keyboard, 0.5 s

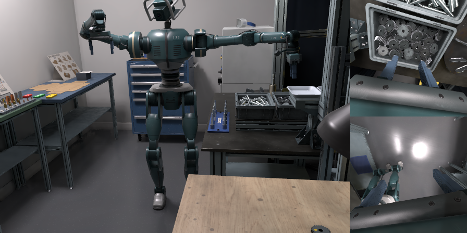R -438 183 1879, 0 100 0, -100 0 6, 110. L 633 332 1708, 10 100 -2, 16 0 99, 49. Base. Camera 1410, -1 30 95, 100 4 0

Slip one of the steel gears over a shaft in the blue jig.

L> a5 r1 w6 k3 q18 l1
